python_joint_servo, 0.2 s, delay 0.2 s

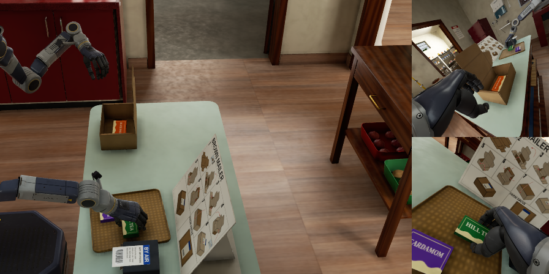R joints 66 71 -101 66 90 -34 -7, 583 -376 771, 2 16 -99, 99 10 4, 47, tips 16 15 124, 21 77 125, 4 77 125, -13 77 122, -28 90 109. L joints 63 39 -20 77 82 -107 -63, 449 368 913, 18 -42 -89, -58 69 -44, 36, tips 15 -21 125, 21 -72 125, 4 -72 125, -13 -72 121, -28 -75 109. Torso joints 529. Base. Camera 643 -1589 2054, 12 79 -60, 99 -13 4
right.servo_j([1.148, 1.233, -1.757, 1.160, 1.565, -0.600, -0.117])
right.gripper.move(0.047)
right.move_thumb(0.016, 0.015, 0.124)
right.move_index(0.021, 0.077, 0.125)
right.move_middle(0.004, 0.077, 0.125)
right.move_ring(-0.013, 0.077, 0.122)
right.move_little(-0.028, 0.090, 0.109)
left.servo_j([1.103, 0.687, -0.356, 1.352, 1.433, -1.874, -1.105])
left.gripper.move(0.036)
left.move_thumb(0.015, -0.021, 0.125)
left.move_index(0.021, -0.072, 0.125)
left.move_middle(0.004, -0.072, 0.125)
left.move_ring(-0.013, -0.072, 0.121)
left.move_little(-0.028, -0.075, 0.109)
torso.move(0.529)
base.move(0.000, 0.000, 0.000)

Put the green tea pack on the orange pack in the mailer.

right.servo_j([1.166, 1.367, -1.810, 1.386, 1.421, -0.602, 0.226])
right.gripper.move(0.032)
right.move_thumb(0.015, 0.030, 0.122)
right.move_index(0.021, 0.069, 0.124)
right.move_middle(0.004, 0.072, 0.124)
right.move_ring(-0.013, 0.075, 0.122)
right.move_little(-0.027, 0.090, 0.109)
left.servo_j([1.103, 0.688, -0.356, 1.351, 1.432, -1.874, -1.106])
left.move_thumb(0.015, -0.021, 0.124)
left.move_middle(0.004, -0.073, 0.125)
